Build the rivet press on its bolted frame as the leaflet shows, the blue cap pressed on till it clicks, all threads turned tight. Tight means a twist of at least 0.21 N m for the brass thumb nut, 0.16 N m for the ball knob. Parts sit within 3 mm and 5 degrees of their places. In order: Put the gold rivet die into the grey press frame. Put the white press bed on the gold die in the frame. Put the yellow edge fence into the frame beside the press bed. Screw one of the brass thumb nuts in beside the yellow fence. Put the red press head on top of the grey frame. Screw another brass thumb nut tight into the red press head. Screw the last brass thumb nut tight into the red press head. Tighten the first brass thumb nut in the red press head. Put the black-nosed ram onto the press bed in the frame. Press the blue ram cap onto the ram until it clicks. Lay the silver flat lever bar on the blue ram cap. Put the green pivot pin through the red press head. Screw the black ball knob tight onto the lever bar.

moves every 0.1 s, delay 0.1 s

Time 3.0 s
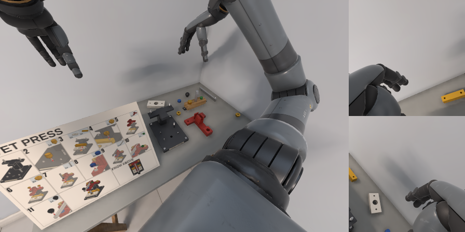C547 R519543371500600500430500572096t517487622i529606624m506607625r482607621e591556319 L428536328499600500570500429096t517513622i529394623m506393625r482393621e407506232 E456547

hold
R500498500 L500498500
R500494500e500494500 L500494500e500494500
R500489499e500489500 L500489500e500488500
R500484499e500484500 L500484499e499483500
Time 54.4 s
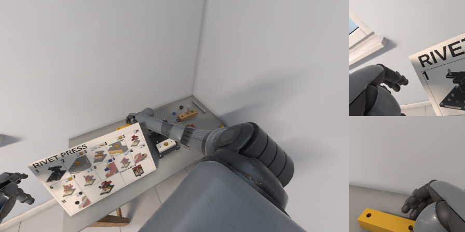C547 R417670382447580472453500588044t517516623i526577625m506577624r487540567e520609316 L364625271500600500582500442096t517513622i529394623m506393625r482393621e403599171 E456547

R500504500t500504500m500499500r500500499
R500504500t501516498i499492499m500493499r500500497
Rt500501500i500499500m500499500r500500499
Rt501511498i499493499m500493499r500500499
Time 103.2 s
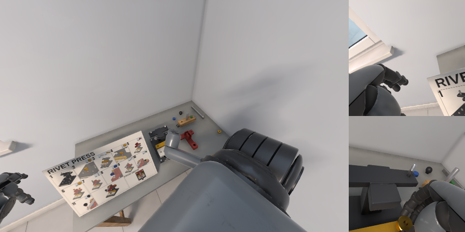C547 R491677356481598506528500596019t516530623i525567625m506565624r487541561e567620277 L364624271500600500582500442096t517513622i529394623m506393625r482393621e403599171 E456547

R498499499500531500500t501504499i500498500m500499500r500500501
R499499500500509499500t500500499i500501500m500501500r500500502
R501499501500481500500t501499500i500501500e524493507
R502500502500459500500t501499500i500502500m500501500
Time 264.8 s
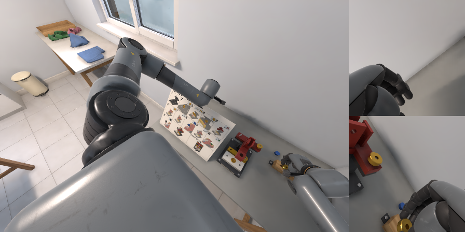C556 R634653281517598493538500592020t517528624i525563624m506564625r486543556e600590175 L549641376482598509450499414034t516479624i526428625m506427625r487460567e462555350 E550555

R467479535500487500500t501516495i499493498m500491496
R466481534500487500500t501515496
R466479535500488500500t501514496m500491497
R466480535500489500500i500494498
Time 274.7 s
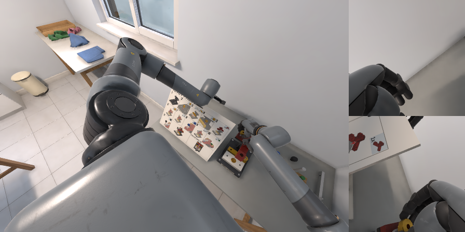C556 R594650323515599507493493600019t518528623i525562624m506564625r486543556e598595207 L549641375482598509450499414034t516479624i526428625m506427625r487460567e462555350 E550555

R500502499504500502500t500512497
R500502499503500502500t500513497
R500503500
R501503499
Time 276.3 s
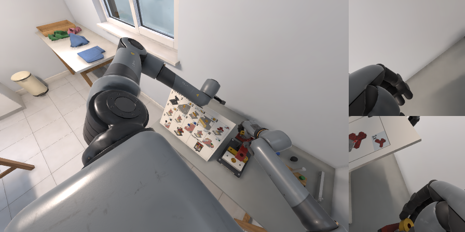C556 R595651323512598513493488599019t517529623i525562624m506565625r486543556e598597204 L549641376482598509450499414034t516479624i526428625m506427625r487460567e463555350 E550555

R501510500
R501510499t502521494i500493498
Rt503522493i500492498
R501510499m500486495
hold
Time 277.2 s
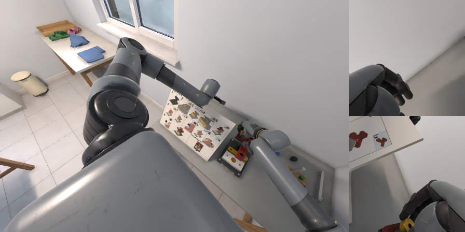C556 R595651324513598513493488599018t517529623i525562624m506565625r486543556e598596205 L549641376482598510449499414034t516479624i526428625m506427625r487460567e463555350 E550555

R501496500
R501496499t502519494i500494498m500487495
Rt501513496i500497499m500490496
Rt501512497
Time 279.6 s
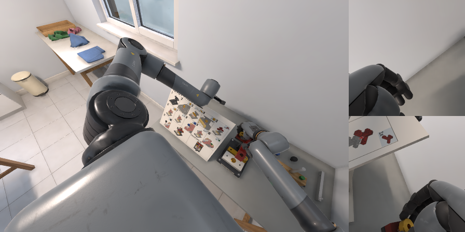C556 R594653322513598514493487599019t517528623i525562624m506565625r486543556e597597204 L549641376482598509450499414034t516479624i526428625m506427625r487460567e462555350 E550555

R500502500t501517495i500496499m500489496
Rt501520494i500495499m500488495
Rt502524492i500492498m500485494
Rt502525492
Rt502524492
R501499500t501523493
R501496500t501522493i500494498m500486494
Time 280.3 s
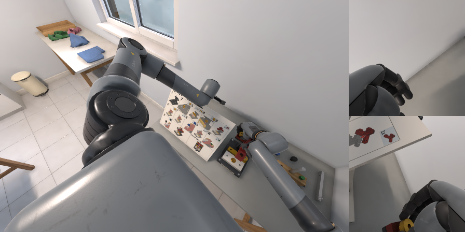C556 R594653323513598514493487599018t517528623i525561624m506564625r486543556e597598204 L549641376482598510450499414034t516479624i526428625m506427625r487460567e463555350 E550555

R501492501t501517495i500495498m500488495
R501489501t500513496i500497499m500490496
R500489500t500514496i500497499
Rt500515496i500496499m500489495
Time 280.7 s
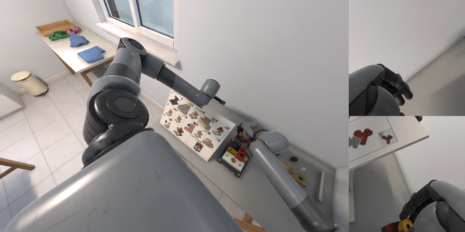C556 R594652322513598513493488599019t517528623i525562624m506565625r486543556e597597203 L549642375482598509450499414034t516479624i526428625m506427625r487460567e462555349 E550555

R500496500t500516496i500496499m500489495
Rt500512497i500498500m500490496
hold
hold
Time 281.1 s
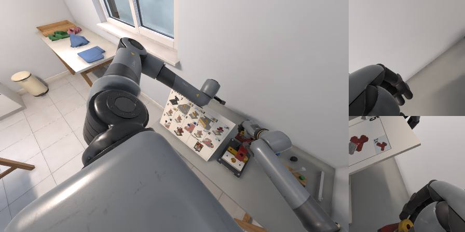C556 R594650323513598514493487599019t517528623i525562624m506564625r486543556e598596203 L549641376482598510449499414034t516479624i526428625m506427625r487460567e463555350 E550555

R501501501499500502500m500491496
R502502502498500505500t500511497
R502503502
R501503501
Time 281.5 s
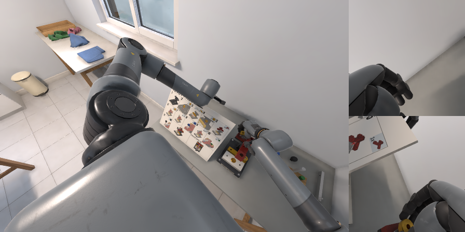C556 R595650323510599512494488599019t517528623i525562625m506565625r486543556e598595205 L549641376482598510450499414034t516479624i526428625m506427625r487460567e463555350 E550555

R501503500t500512497i500498499
R502503499t500516496i500496499m500490496
R502503500t501519494i500495498m500488495
R501504502t501522494i500494498m500487495
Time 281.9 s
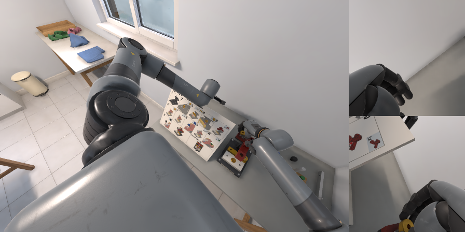C556 R595651323509599512494488599019t517527623i525562625m506564625r486543556e598595205 L549641376482598510450499414034t516479624i526428625m506427625r487460567e463555350 E550555

R499504502
R498504501t501522493i500494498m500486494
R498504498t502521493i500494498
R498504496t502520494i500495499m500487495
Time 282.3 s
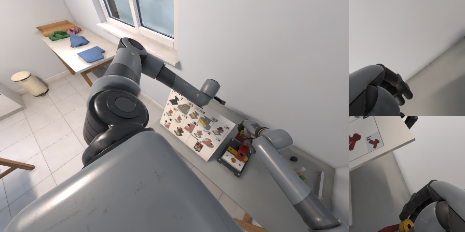C556 R595651324509599512494488599018t516528623i525561624m506565625r486543556e598595206 L549641376482598510450499414034t516479624i526428625m506427625r487460567e463555350 E550555

R500504496t502518495m500487495
R502505497
R502507499t502517495m500487495
R501508500t502516495i500495498m500488495
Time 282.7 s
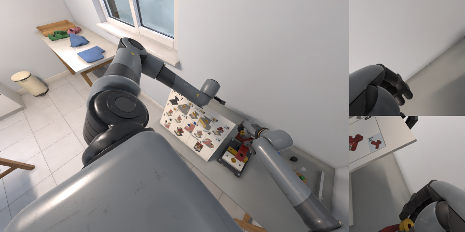C556 R595651323509599513494488599018t516529623i525562625m506565625r486543556e598595205 L549641376482598509450499414034t516479624i526428625m506427625r487460567e463555350 E550555

R501510499t502515496
R501511499
Rt502518494i500494498m500486494
Rt502522493i500493498m500484493
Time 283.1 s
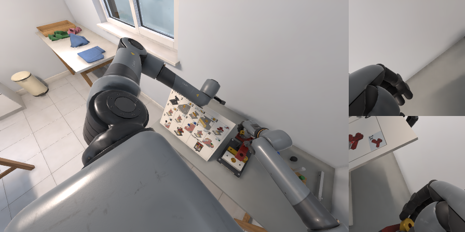C556 R595651324509599513494488599018t517529623i525561624m506565625r486543556e598596206 L549641376482598510450499414034t516479624i526428625m506427625r487460567e463555350 E550555

Ri500494498m500484493
Rt501514496i500495499m500495499
R500499503500501500500
R500499504498507499500t500506498i500501500m500505503r500499502
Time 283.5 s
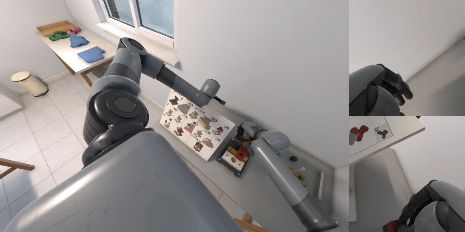C555 R595654323509599512494489599000t518539621i524554622m506551619r486543556e597596206 L549641376482598510449499414034t516479624i526428625m506427625r487460567e462555351 E550555

R499498504496514497500t499497501i501507502m500509504r500497506
R499498503495517496500t499491502i501510502m500512504r500499507
R499498502495518496500t499491502i501509502r500500507
R500498500495518497500t499492501r500500506
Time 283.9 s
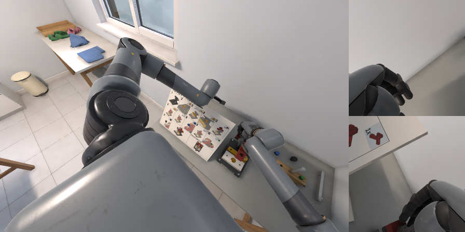C556 R595653323513599505510494599008t517535622i525559624m506559623r487540561e594600208 L549641376482598509450499414034t516479624i526428625m506427625r487460567e462555350 E550555

R500498499496520497500t500497501
R500499500497531498500e482508521
R500499501498540499500t500498500i500503500m500503500
R500499502500529499500t500495500i501506500m500506500
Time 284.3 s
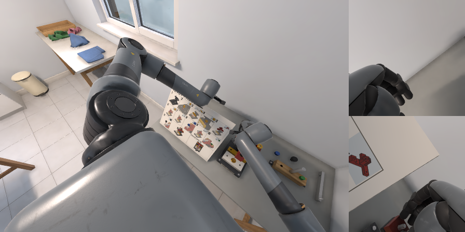C556 R595653323515599493544500590020t517528624i525564624m506564624r487540567e587603214 L549641376482598510450499414034t516479624i526428625m506427625r487460567e462555350 E550555

R500500501500509499500m500506500
R500500499500481499500
R501500497500459500500
R501500496500449500500e535480472
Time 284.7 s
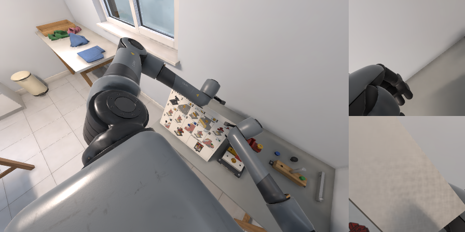C556 R595653323515598490556500583030t517524624i526570624m506571625r487540567e585604216 L549642375482598509449499414034t516479624i526428625m506427625r487460567e463555349 E550555

R501499497500450500500t500505500i500498500m500497500
R500499499501469501500i500496500m500495500
R499499501501489501500t500505500m500495500
Ri500496500m500496500
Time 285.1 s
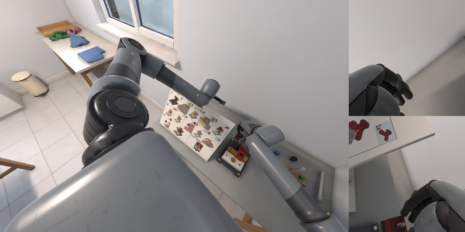C556 R595653322518598502496499600026t517526624i526569624m506569625r487540567e596596209 L549641376482598510449499414034t516479624i526428625m506427625r487460567e462555350 E550555

R500499500500504500500t500504499i500499500m500499499r500500499
R500500500500522500500t501511497i500496499m500496498r500500497
R499500501500540501500t500501500i500501500m500499500r500499500
R499500502500549500500t500505499i500497500m500497500r500500499
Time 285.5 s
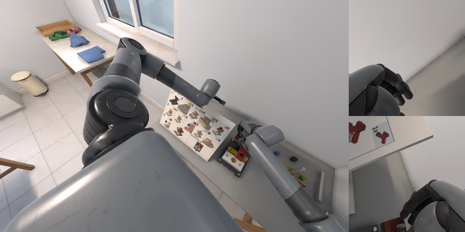C556 R595653322518598499508499600017t517532623i525565624m506565624r487540566e594598210 L549641376482598509450499414034t516479624i526428625m506427625r487460567e462555350 E550555

R499499503500548499500t500505498i500497499m500497499r500500499
R499499502500532499500t500503499i500498500m500499500e481505522
R500500500500509499500t500493501i500504501m500504501r500500501
R501500498500481499500t500486502i501508501m500508501r500500502
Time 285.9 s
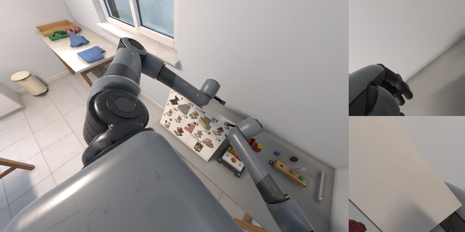C556 R595653323513598489564500577008t517538621i525562623m506562623r487540564e583605219 L549641375482598509450499414034t516479624i526428625m506427625r487460567e463555349 E550555

R501500497500459500500t500487502m500508501
R501500497500449500500e534481473
R501499498500451500500t500502500i500497500m500497500
R500499499501470501500t500507499i500498500m500497499
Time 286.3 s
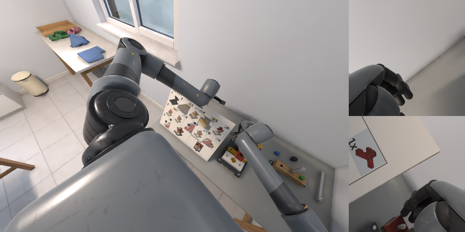C556 R595653323518598497521500598029t517524623i526570624m506570625r487540566e591600211 L549641376482598510449499414034t516479624i526428625m506427625r487460567e462555350 E550555

R499499500501489501500t501518496i499493499m500492498r500500498
Rt500502500i500497500m500497500r500500501
R500499500500504500500t500507498i500495499m500496499r500500499
R500500501500521500500t499493502i500500501m500501501r500500501
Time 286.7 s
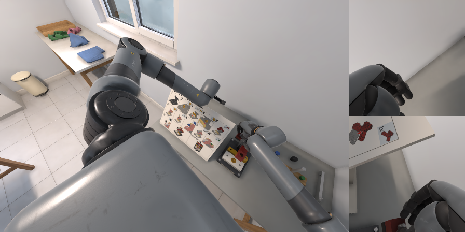C556 R595653322518598502494499600012t518536621i525564624m506564623r487540565e597596208 L549641375482598509450499414034t516479624i526428625m506427625r487460567e462555350 E550555

R499501502500540501500t500504499i500497499m500497499r500500499
R499500503500550500500t500494502i500502501m500502501r500500501
R499499503500549499500t500493501i500504500m500504501e469513530
R499499502500531499500t500489501i501508501m500508501
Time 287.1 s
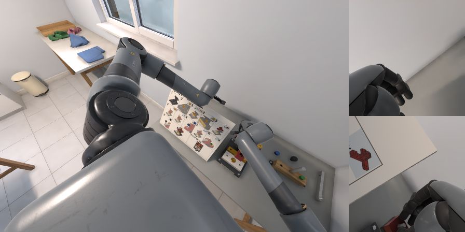C556 R595653323515599493542500591012t517534622i525563624m506563623r487540566e587604214 L549641376482598510450499414034t516479624i526428625m506427625r487460567e462555350 E550555

R500499500500508499500
R501500498500481499500
R501500496500459500500
R501500496500450500500e534481473
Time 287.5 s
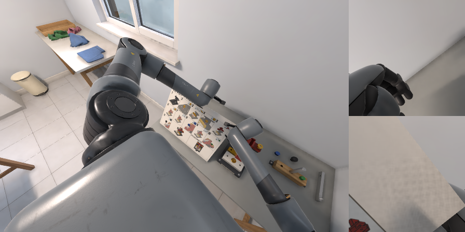C556 R595653323515598490555500583030t517524623i526570625m506570624r487540567e585604216 L549641375482598509450499414034t516479624i526428625m506427625r487460567e463555349 E550555

R501499498500451500500t500503500i500496500m500497500
R501499499500469500500t500504500i499494500m500495500
R500499501501489501500
Rt500504500m500496500
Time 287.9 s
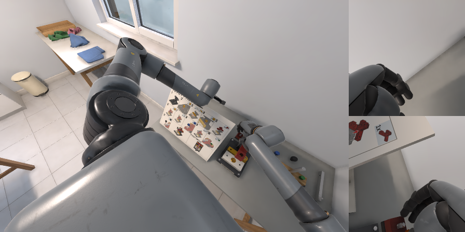C556 R595653322519598501496499600026t517525623i525567625m506568624r487540567e596596209 L549641376482598510449499414034t516479624i526428625m506427625r487460567e462555350 E550555

R499499500500504500500t500507499i500496499m500497499r500500499
R499500500500522500500t499500500i500500499m500499500r500499500
R499500501500540501500t500502499i500498499m500498499r500500499
R500500502500549500500t500498501i500502501m500500501r500500501
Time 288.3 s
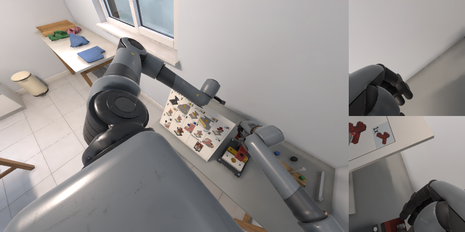C556 R595653322518598499508499600016t517531623i525563624m506564624r487540566e594599210 L549641376482598509450499414034t516479624i526428625m506427625r487460567e462555350 E550555

R500499503500548499500t500495501i500505501m500504501
R499499502500531499500t500493501i501507501m500507501e481505522
R499500500500509499500m500506500
R501500498500481499500
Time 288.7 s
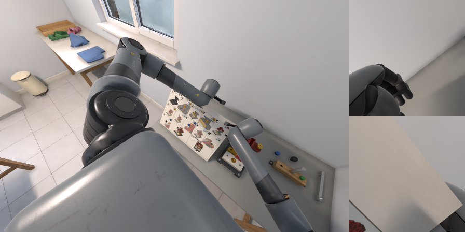C556 R595653323513599489564500577025t517526624i525567625m506567625r487540567e582605218 L549641375482598509450499414034t516479624i526428625m506427625r487460567e463555349 E550555

R501500497500459500500
R501500497500449500500e534480473
R501499498500451500500t500505500i500495500m500497500
R501498499501469500500t500506500m500495500
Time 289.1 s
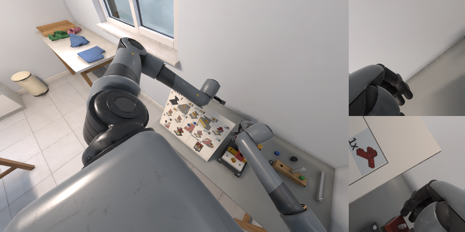C556 R595653323518598496521500598031t517523624i526570625m506571625r487540567e591601211 L549641376482598510449499414034t516479624i526428625m506427625r487460567e462555350 E550555

R500499500501489501500t500505500m500495500
R499500500t500504499i500497499m500498499r500500499
R499499500500504501500t501510497i500494498m500495498r500500497
R499499501500522500500t499500500i500499500m500499500r500500499
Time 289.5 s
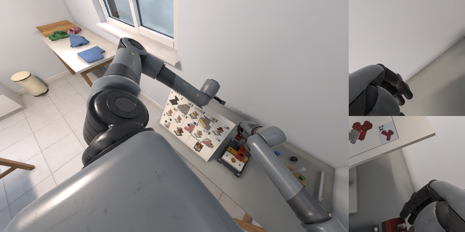C556 R595653322518598502494499600020t517529624i525565625m506566625r487540567e596596208 L549642375482598509450499414034t516479624i526428625m506427625r487460567e462555350 E550555

R500501502499540500500t500498501r500500501
R499500503500549500500i500503501m500501501
R499499503500548499500t500495500i500504500m500503500r500500501e469514529
R499499501500531499500t500493500i501507500m500506500
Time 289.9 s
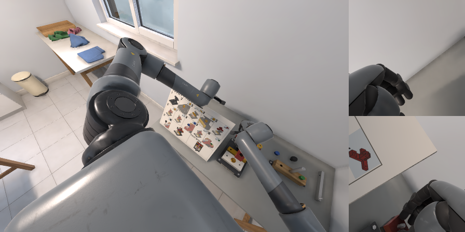C556 R595653323515599493542500591018t517530624i525564625m506565624r487540567e586604214 L549641376482598510450499414034t516479624i526428625m506427625r487460567e462555350 E550555

R500500500500509499500
R501500498500482499500
R501500497500459500500e528489474
R501500496500449500500
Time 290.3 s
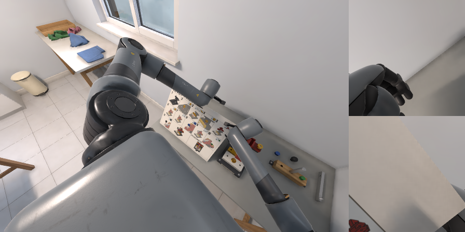C556 R595653323515598490556500583030t517524623i526570625m506570624r487540567e584605217 L549641375482598509450499414034t516479624i526428625m506427625r487460567e463555349 E550555

R501499497501451500500t500504500i500497500m500497500
R500499499501469501500t500506500i499494500m500495500
hold
Rt500504499i500498499m500498499
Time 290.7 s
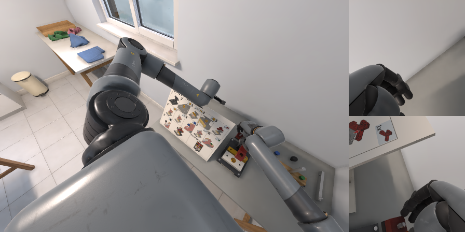C556 R595653322518598502496499600026t517526624i525568625m506568625r487540567e595597209 L549641376482598510449499414034t516479624i526428625m506427625r487460567e462555350 E550555

R500499500500500500500t501514496i499493498m500494498r500500498
Rt500502500i500498500m500499500r500500499
Rt501508498i500494499m500495499r500500498
Rt501512496i499493498m500493498r500500497
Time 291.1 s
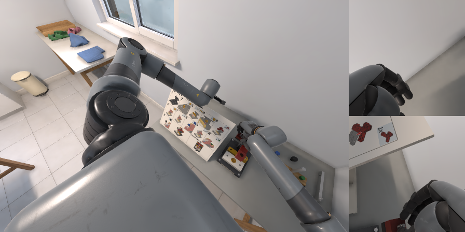C556 R595653322518598502494499600010t517536621i525562624m506563623r487540566e596597208 L549641376482598509450499414034t516479624i526428625m506427625r487460567e462555350 E550555

Rt500494502i500503501m500501501r500500501
R499500501500511500500t499490503
R499501502500532500500t499487503
R499501502500547500500e470521520
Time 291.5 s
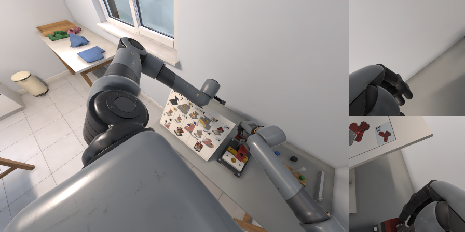C556 R595653322518598501501499600012t517534623i525562624m506562624r487540566e595598209 L549641376482598509450499414034t516479624i526428625m506427625r487460567e462555350 E550555

R499500503500551499500t500499500m500501500
R499499502500540499500t500497500i500504500m500505500
R499499501500520499500t500495500i501506500m500507500
R500500499500495499500
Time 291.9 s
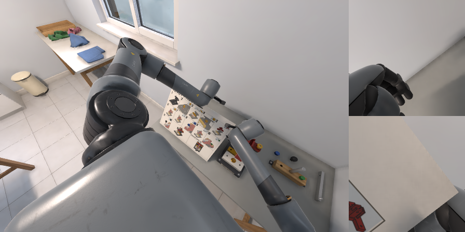C556 R595653323514598489562500579021t517528624i525565625m506565624r487540566e583605218 L549642375482598509450499414034t516479624i526428625m506427625r487460567e463555350 E550555

R501500498500469500500m500503500
R501500496500453500500e533485472
R501500496500447500500
R501499498500459500500t500506500i499494500m500495500
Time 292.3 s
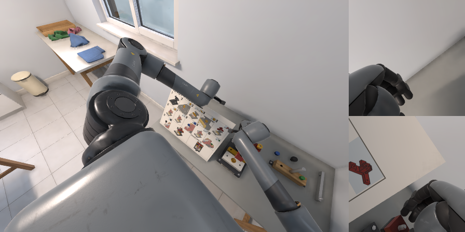C556 R595653323518598495531499595031t517523624i526571625m506571625r487540566e589602212 L549641376482598509449499414034t516479624i526428625m506427625r487460567e462555350 E550555

R500499500501480501500
Rm500495500
Rt501504499i500497499m500498499
R500499500500512500500t501510497i500495498m500496498r500500498
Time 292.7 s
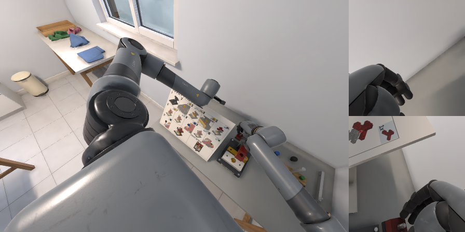C556 R595653322518598502494499600021t517528624i525565625m506566625r487540566e596597208 L549642375482598509450499414034t516479624i526428625m506427625r487460567e462555350 E550555

R500500501500532500500t500500501i500500499m500499500r500500501
R499500502500546500500t500498501i500502501r500500501
R499499503500551500500i500503501r500500501e467517529
R499499503500541499500t500492500i501507501m500506501
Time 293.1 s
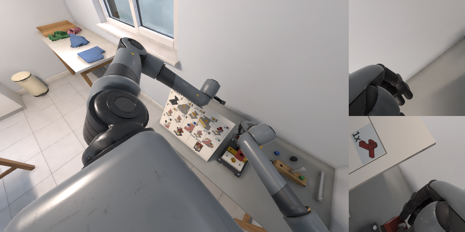C556 R595653323516598495533500594016t517531624i525564624m506564624r487540567e588603213 L549641376482598510450499414034t516479624i526428625m506427625r487460567e462555350 E550555

R499500501500521499500m500506500
R500500499500495499500
R501500497500468500500
R501500496500453500500e532485472
